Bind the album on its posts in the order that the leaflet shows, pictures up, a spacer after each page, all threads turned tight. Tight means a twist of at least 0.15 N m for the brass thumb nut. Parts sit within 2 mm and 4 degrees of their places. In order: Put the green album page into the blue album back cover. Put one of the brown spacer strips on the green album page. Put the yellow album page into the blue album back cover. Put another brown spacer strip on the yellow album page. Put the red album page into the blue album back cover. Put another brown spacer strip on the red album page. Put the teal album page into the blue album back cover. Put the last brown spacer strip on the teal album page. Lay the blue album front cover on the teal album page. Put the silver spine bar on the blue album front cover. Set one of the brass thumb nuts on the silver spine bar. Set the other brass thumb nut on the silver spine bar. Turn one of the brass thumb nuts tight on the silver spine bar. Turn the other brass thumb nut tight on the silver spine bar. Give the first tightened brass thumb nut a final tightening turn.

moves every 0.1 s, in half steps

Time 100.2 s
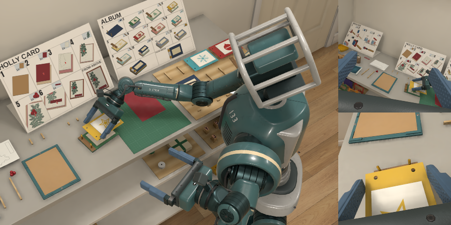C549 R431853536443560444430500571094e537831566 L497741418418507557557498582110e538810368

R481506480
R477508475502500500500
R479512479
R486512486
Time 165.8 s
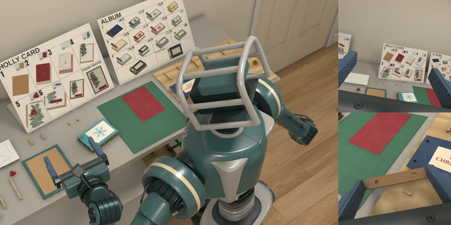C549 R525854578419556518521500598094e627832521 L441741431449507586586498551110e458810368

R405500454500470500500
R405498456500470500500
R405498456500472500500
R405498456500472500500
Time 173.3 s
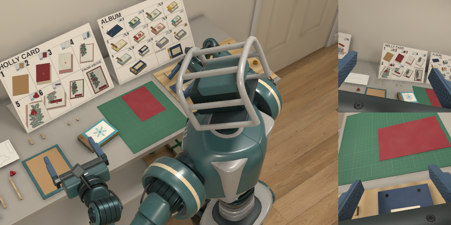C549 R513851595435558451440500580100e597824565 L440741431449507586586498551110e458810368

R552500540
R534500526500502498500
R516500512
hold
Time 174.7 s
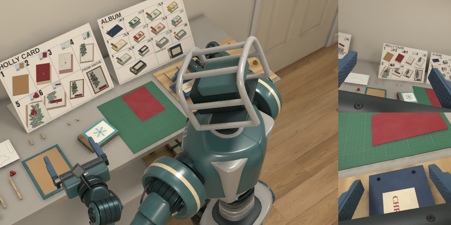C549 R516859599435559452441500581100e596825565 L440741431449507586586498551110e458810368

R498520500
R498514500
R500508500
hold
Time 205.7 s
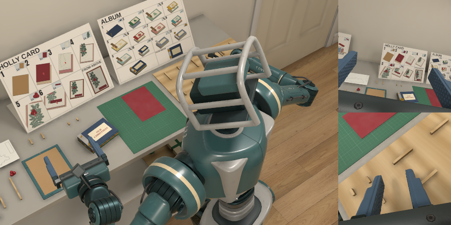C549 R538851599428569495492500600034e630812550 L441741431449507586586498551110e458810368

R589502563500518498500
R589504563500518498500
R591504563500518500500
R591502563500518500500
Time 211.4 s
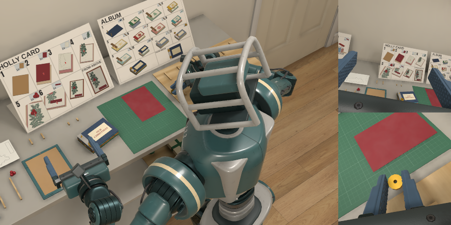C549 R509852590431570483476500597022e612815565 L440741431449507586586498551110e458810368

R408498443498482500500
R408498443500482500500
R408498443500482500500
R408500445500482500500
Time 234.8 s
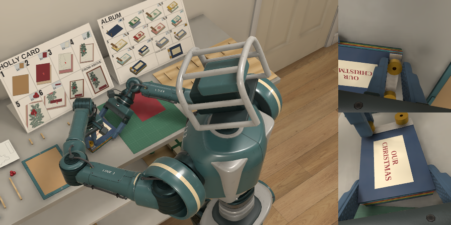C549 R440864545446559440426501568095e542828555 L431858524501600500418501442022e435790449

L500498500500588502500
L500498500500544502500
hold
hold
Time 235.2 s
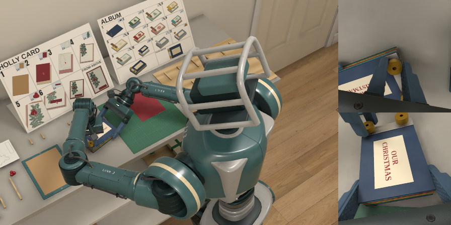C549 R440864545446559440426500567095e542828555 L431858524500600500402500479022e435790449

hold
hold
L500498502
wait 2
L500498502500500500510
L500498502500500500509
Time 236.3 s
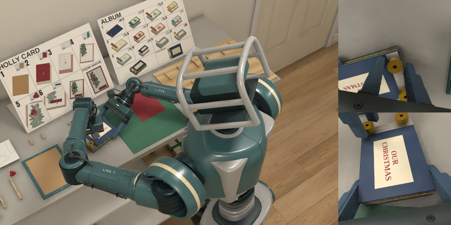C549 R440864545446559440426500567095e542828555 L431857524500600500404500472031e435790450

L500500500500400500500
L500500500500390500500
L500502498500388500500
L500502498500386500500
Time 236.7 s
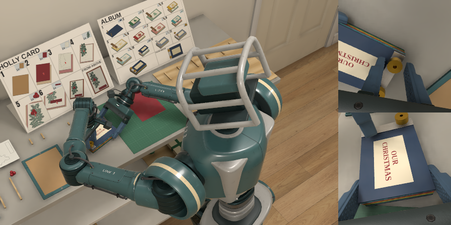C549 R440864544446559440426500567095e542828555 L431857524500600500461500408031e435791449

L500500500500388500500
L500500500500388500500
L500500500500388500500
L500500500500388500500
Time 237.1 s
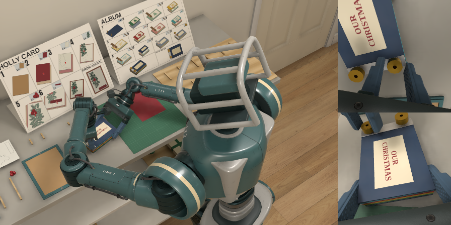C549 R440864544446559440426500567095e542828555 L431857524500600500542500409031e436792450

L500500500502388500500
L500500500502388500500
L500500498500388500500
L502500500500388500500
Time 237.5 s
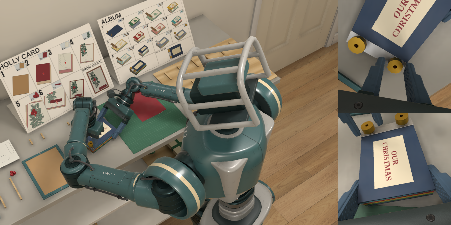C549 R440864544446559440426500567095e542828555 L431857524500600500592500460031e436794449

L500500500500388500500
L500500500500388500500e504516499
L500500500500388500500
L500502500500388500500
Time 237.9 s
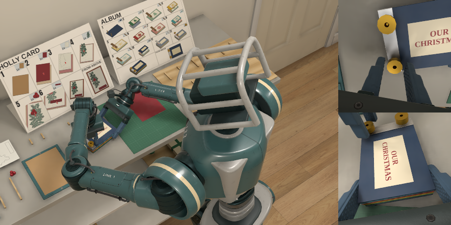C549 R440864544446559440426500567095e542828555 L431857524500600500586500550031e437796449

L500500500500388500500
L500500500500388500500
L500500500500388500500
L500500500500388500500
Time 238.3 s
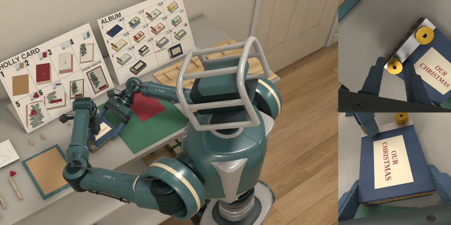C549 R440864544446559440426500567095e542828555 L431857524500600500520500598031e437799449

L500500500500388500500
L500502500500388500500
L500502500500388500500
L500500500500390500500
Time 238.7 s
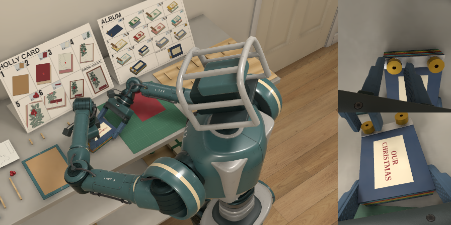C549 R440864544446559440426500567095e542828555 L431857524500600500441500581031e438801449

L502500498498390500500
L502500498498388500500
L500500500500412500500
L500500500500456500500
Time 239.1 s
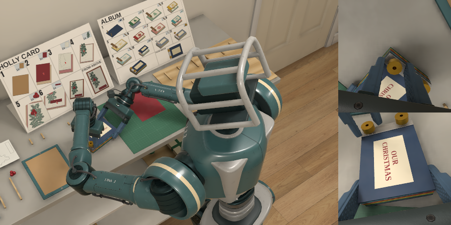C549 R440864544446559440426500567095e542828555 L431857524500600500403500525031e439804449

hold
hold
L500500500500502500480
hold
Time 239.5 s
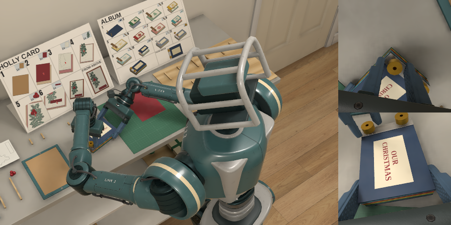C549 R440864544446559440426500567095e542828555 L431857524500600500403500523031e439804449

hold
hold
hold
hold
hold
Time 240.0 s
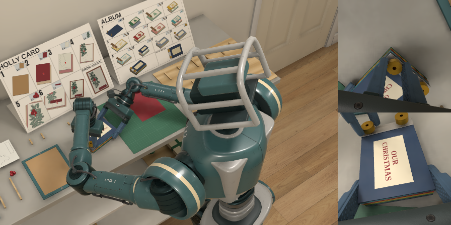C549 R440864544446559440426500567095e542828555 L431857524500600500403500523022e439804449

hold
L500500502500524500500
L500500502500568500500
L500500502500600500500
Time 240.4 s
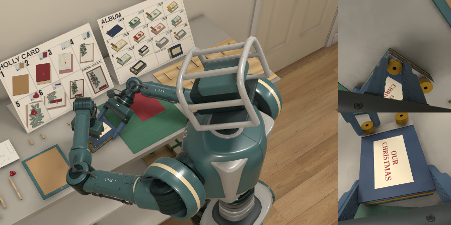C549 R440864544446559440426500567095e542828555 L431857524500600500407500536022e439803449

L500500500500612500500
L500500500500612500500
L502500500500612498500
L502500500500612498500
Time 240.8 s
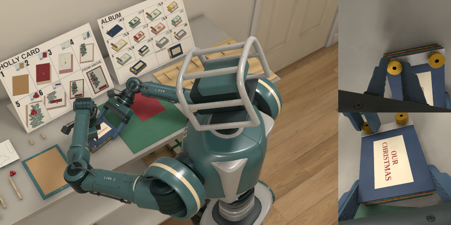C549 R440864544446559440426500567095e542828555 L431857524499600500463500593022e438800449

L500500500500612500500
L500500500500612500500
L500498500498612500500
L500498500498612500500
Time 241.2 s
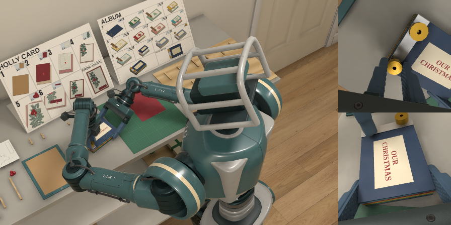C549 R440864544446559440426501567095e542828555 L431857524500600500553500585022e437798449

L500500500500612500500
L500500500500612500500
L500498498498612500500
L500498500498612500500
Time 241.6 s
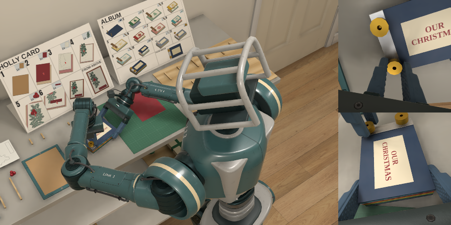C549 R440864544446559440426500567095e542828555 L431858524500600500596500528022e436795449

L500498500500612500500
L500498500500612500500
L500498500500612500500
L500498500500612500500
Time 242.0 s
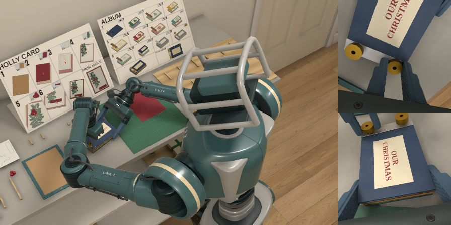C549 R440864544446559440426501567095e542828555 L431858524500600500579500439022e436793449

L500498500500612500500
L500498498500612500500
L500498498500612500500
L498498500498612500500
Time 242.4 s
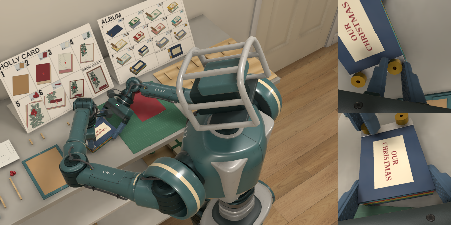C549 R440864544446559440426501567095e542828555 L431858524500600501518501402022e435792449

L498498500498612500500
L500500500498612500500
L500498500500612500500
L500498500500612500500
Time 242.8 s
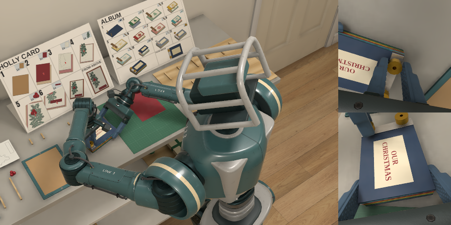C549 R440864545446559440426501568095e542828555 L431858524500600500440500420022e435791449

L500498500500612502500
L500498500500588502500
L500498502500544500500
hold
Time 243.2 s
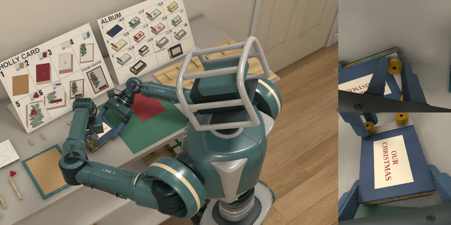C549 R440864545446559440426501568095e542828555 L431858524501600500402501479022e435790449

hold
hold
L500498500500500502510
L500498500500500502509
hold
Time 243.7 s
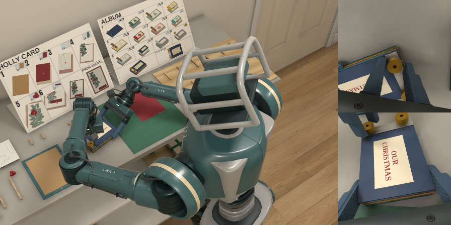C549 R440864545446559440426500567095e542828555 L431857524500600500402500480031e435790450

hold
L500502500500474500500
L500502500500430500500
L500502500500400498500
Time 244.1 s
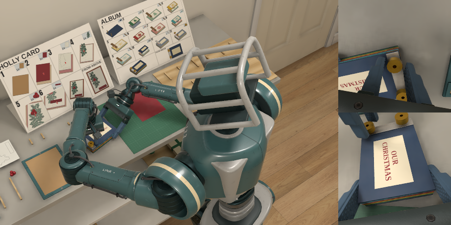C549 R440864544446559440426500567095e542828555 L431858524500600500410500457031e435790450

L500500500500390498500
L500500498500388500500
L500500498500388500500
L500500498500388500500
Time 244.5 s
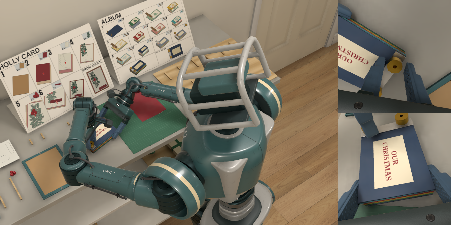C549 R440864544446559440426500567095e542828555 L431857524500600500470500405031e435791449

L500500500500388500500
L500500500500388500500
L500500500500388500500
L500500500500388500500
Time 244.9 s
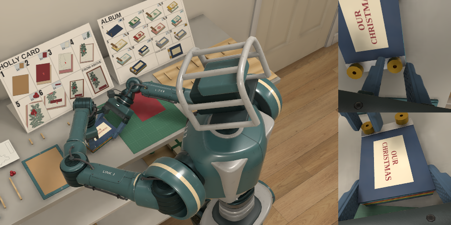C549 R440864544446559440426500567095e542828555 L431857524500600500551500414031e436792449

L500500500500388500500
L500502500500388500500
L500502500500388500500
L500500500500388500500
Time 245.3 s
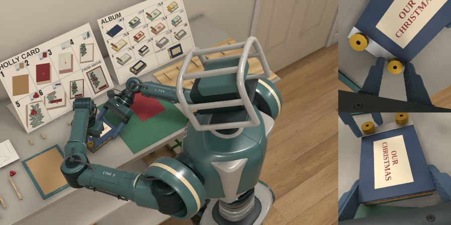C549 R440864544446559440426500567095e542828555 L431858524500600500595500470031e436794449

L500500500500388502500e504514497
L500500500500388502500
L502500500500388500500
L500500500500388500500
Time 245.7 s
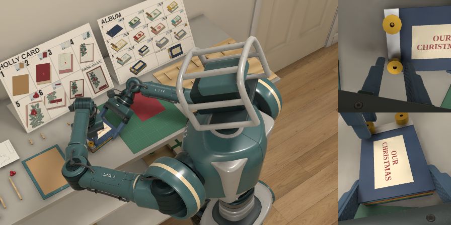C549 R440864544446559440426500567095e542828555 L431857524500600500581500559031e437797449

L500500500500388500500
L500500500500388500500
L500500500500388500500
L500500500500388500500
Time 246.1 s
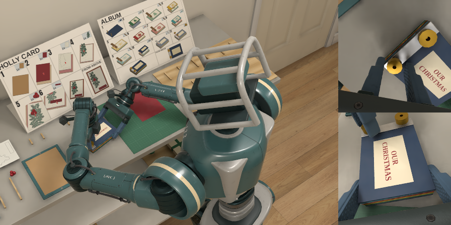C549 R440864544446559440426500567095e542828555 L431857524500600500510500599031e437799449

L500502498500388500500
L500500498500388500500
L500500500500388502500
L500500500500388500500
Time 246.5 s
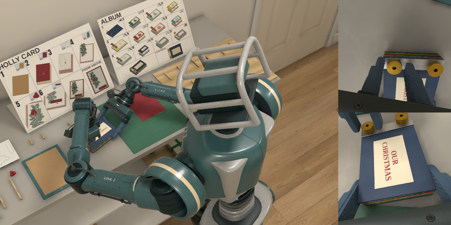C549 R440864544446559440426500567095e542828555 L431857524500600500441500581031e438801449

L502502500500388500500
L500500500500414500500
L500500500500458500500
L500500500
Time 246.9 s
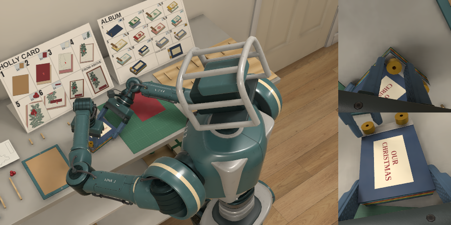C549 R440864544446559440426500567095e542828555 L431857524500600500403500524031e439803449

hold
L500500500500500500480
L500500500
hold
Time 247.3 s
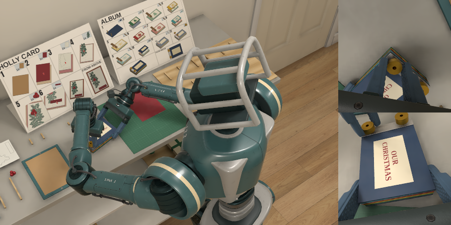C549 R440864544446559440426500567095e542828555 L431858524500600500403500523022e439803449

hold
L500500500500526500500
L500500500500570500500
L500500500500602500500
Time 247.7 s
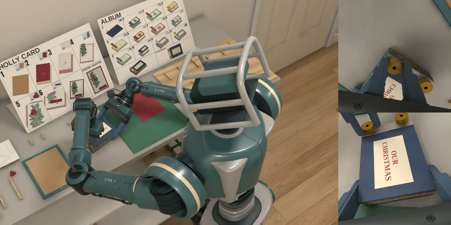C549 R440864544446559440426500567095e542828555 L431858524500600500411500545022e439803449

L500500500500610500500
L500500500498612500500
L500500500498612500500
L502500500500612498500
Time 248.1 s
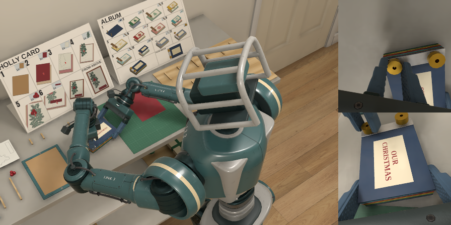C549 R440864544446559440426501567095e542828555 L431858524499600500473500596022e438800449

L502500500500612498500
L500500500498612500500
L500500500498612500500
L500498500500612500500
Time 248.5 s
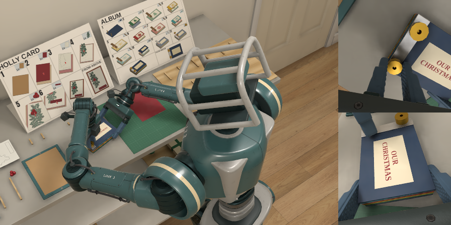C549 R440864544446559440426501567095e542828555 L431858524500600500553500585022e437797449

L500498500500612500500
L500498500500612500500
L500498500500612500500
L500498500500612502500
